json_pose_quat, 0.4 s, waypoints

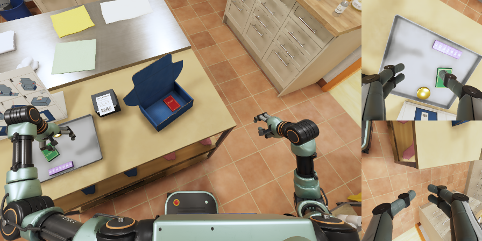R 482 -270 1036, 48 13 -87, 81 32 50, 24, tips 0 -21 145, 12 20 147, -12 20 146. L 409 636 999, -8 1 -100, -67 74 6, 70, tips 0 44 146, 12 -43 146, -12 -43 147. Base. Camera 169 111 1780, 41 -2 -91, -1 -100 2
{"right": {"position": [0.482, -0.270, 1.036], "rotation": [0.165, 0.549, 0.795, 0.199], "gripper": 0.024, "thumb": [0.000, -0.021, 0.145], "index": [0.012, 0.020, 0.147], "middle": [-0.012, 0.020, 0.146]}, "left": {"position": [0.409, 0.636, 0.999], "rotation": [0.037, 0.362, -0.931, -0.019], "gripper": 0.070, "thumb": [0.000, 0.044, 0.146], "index": [0.012, -0.043, 0.146], "middle": [-0.012, -0.043, 0.147]}, "base": [0.000, 0.000, 0.000]}

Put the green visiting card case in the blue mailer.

{"left": {"position": [0.394, 0.759, 0.969], "rotation": [-0.001, 0.368, -0.930, 0.000], "gripper": 0.071, "thumb": [0.000, 0.045, 0.146]}}
